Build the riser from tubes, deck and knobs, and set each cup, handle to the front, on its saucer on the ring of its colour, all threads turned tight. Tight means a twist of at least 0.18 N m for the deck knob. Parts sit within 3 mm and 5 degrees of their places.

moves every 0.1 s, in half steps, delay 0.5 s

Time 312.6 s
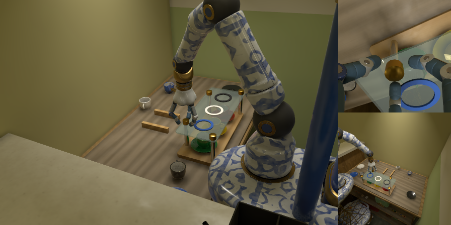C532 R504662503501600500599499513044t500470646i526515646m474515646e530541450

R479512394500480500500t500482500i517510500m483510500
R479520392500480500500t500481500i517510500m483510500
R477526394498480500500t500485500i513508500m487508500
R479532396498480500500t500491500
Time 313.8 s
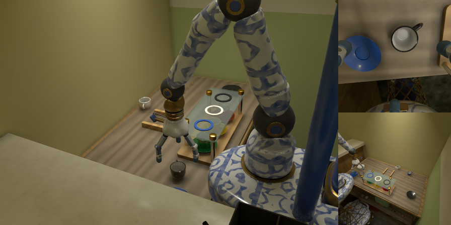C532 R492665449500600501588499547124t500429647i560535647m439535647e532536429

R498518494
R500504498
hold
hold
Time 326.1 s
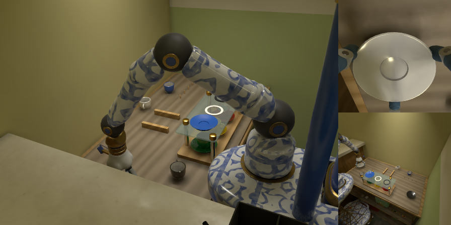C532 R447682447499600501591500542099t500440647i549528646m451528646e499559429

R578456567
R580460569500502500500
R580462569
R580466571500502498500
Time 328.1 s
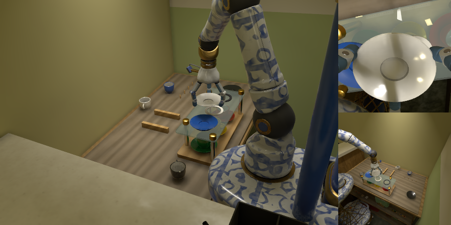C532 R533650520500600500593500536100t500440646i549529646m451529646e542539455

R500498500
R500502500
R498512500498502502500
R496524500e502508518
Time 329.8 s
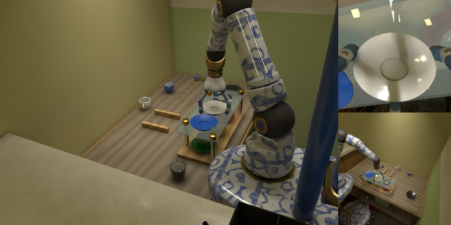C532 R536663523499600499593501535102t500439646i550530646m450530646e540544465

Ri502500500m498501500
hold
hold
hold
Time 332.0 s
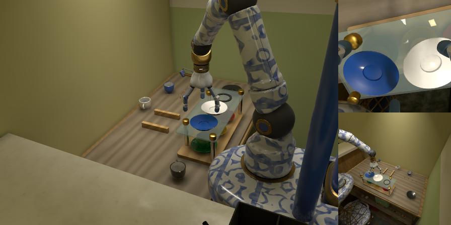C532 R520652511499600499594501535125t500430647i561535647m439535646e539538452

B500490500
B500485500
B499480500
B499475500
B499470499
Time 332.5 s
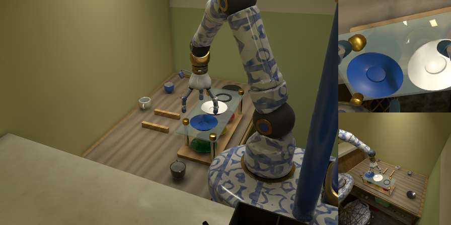C532 R520652511499600499594501535125t500430647i561535647m439535646e540538452

B499465499
B499461500
B500458500
B499454499
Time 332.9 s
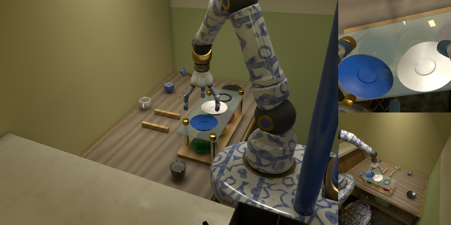C532 R524652518499600499594501535125t500430647i561535647m439535646e544538460

B499451499
B499449500
B499447500
B499445499
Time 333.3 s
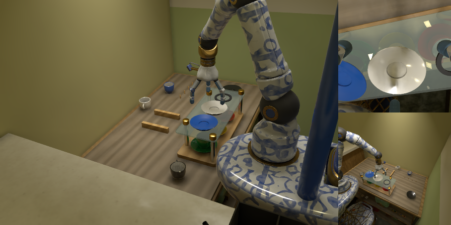C532 R532652532499600499594501535125t500430647i561535647m439535646e552538474

R500500500 B499443499
B498443499
B498443499
B499443499
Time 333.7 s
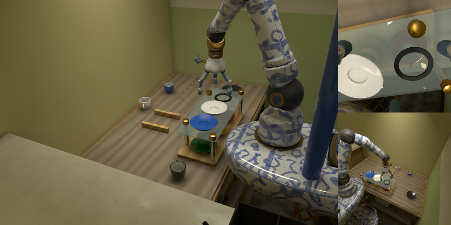C532 R542652551499600499594501535125t500430647i561535647m439535646e563538494

B499443500
B499444500
B499446499
B499449499
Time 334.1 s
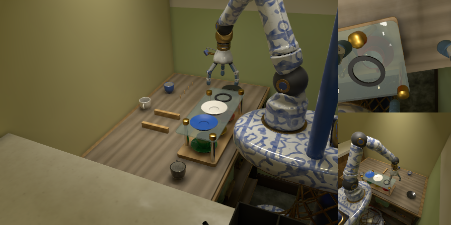C532 R555652573499600499594501535125t500430647i561535647m439535646e575538516

B499452499
B499455500
B499458500
B499461500
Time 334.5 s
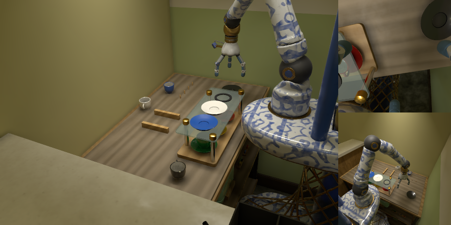C532 R567652594499600499594501535125t500430647i561535647m439535646e587538537

B499465499
B499470499
B499475500
B500480500
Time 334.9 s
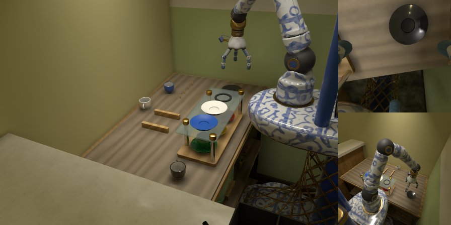C532 R577652612499600499594501535125t500430647i561535647m439535646e597538555

B500485500
B500490500
B500495500
hold
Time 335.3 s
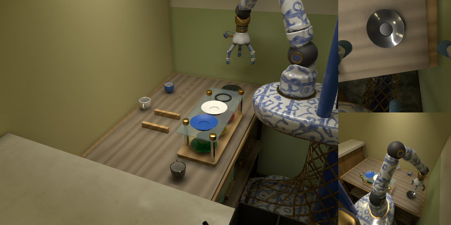C532 R585652625499600499594502534125t500430647i561535647m439535646e604538566

hold
hold
hold
R492520494
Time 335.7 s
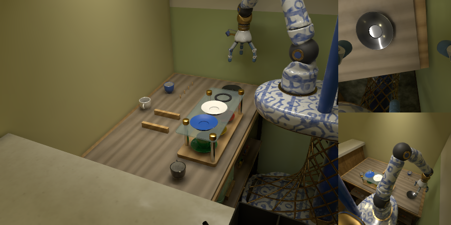C532 R588652630499600499594502534125t500430647i561535647m439535646e606538571

R480542486
R470566480
R464584474502500498500
R460592470
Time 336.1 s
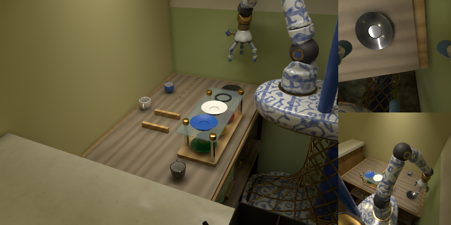C532 R588652630499600499594501534125t500430647i561535647m439535646e606538570

R462590470502500500500
R470570478502500500500
R480548486
R490524492
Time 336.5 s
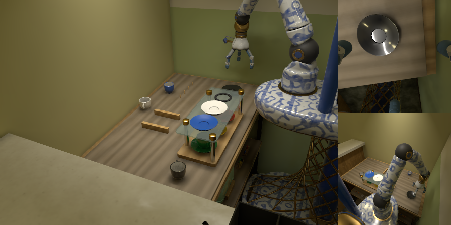C532 R582666626500600499594501535125t500430647i561535647m439535646e599543575

hold
hold
hold
R500516500
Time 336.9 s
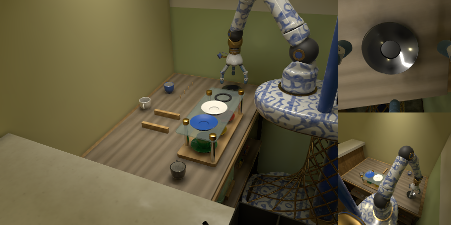C532 R575682621501600500594500534125t500430647i561535647m439535646e589550580

R500532500
R500544502
R500548502502500500500t500504500i497499500m503498500
R500540500t500510500i492496500m508495500
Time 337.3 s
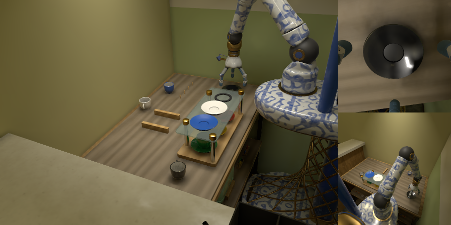C532 R574682621500600500594500534125t500430647i561535647m439535646e589550581

R500526500t500513500i489494500m511494500
R500512500i489494500m511494500
Rt500495500i496497500m504498500
Rt500494501m501499501
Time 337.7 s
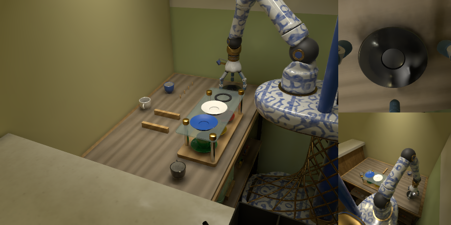C532 R574691621500600500594500535124t500430647i561535647m439535646e586556586

Ri500500501
Rt500503500i496498500m504497500
Rt500505500i495498500m505497500
hold
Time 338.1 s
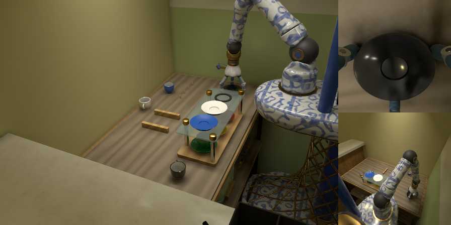C532 R574695621500600501594500535103t500440647i551530646m449530646e585559588

Rt500503500i496498500m504498500
hold
hold
Rm504498500
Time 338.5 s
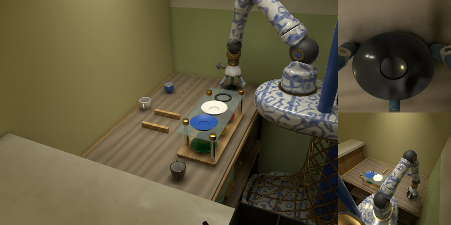C532 R574695621500600501594500535102t500437647i550529647m450528647e585558588

hold
R502500500
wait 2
R500478498
R498452494
R492428480500498500500
R486414462
R480414442500498500500
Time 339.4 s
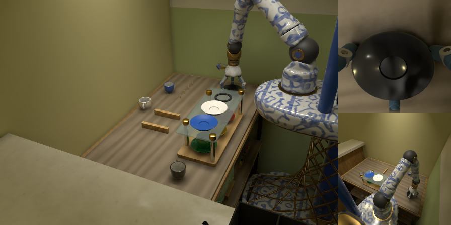C532 R574695621500600501594500535101t500438647i550529646m451528647e585558589

R477422428
R473432418498498498500
R469440410498496498500
R467448406
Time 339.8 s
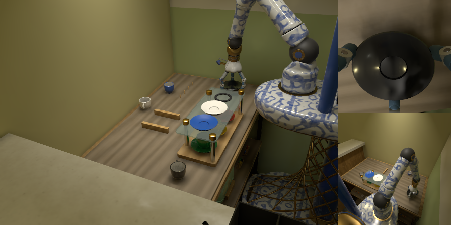C532 R573683618500600501594500535101t500438647i550529646m451528647e589549577

R467454404500496500500
R467460402
R467464400498498500500
R465468398498498500500
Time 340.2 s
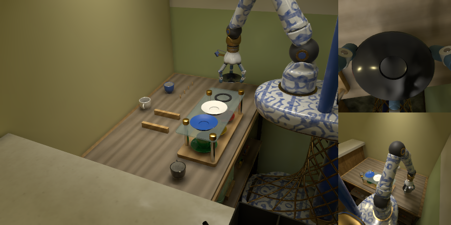C532 R568667602500600501593500537101t500438647i550528646m451528647e596538559

R465474398498496500500
R467482400
R469488406498498500500
R475500426
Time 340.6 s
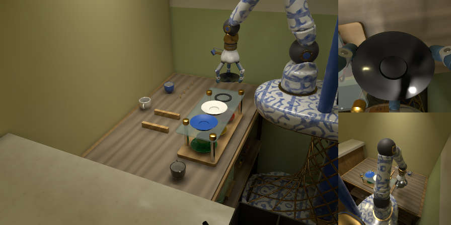C532 R560657581500600502592500539101t500438647i550528646m451528647e606533547

R482510452
R492510478
hold
hold
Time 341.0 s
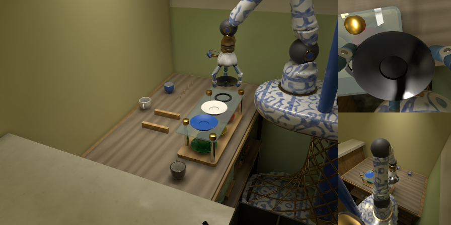C532 R553653559500600502591500541101t500438647i550528646m451528647e609532542

hold
R498512500498500500500
R498524500
R498530500498500500500
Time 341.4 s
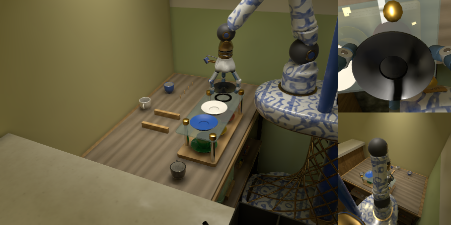C532 R550654550500600501591500541101t500438647i550528646m451528647e606533540

R500530500
R500524500498500500500
R500518500t500502500i497499500m503499500
Rt500501500i499500500m501500500
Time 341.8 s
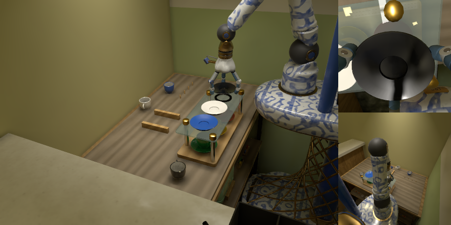C532 R550656550500600500591500541101t500438647i550528646m451528647e604534540

Rt500499500i501500500m499500500
Rt500498500i502501500m498500500
Rt500498500i502501500m498501500
Rt500497500i503501500m498501500
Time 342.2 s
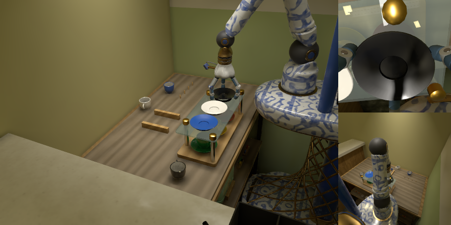C532 R549662549500600499591500541101t500438647i550528646m451528647e599536540

Rt500495500i506503500m494504500
Rt500494500i508505500m492505500
Rt500497500
R500500500
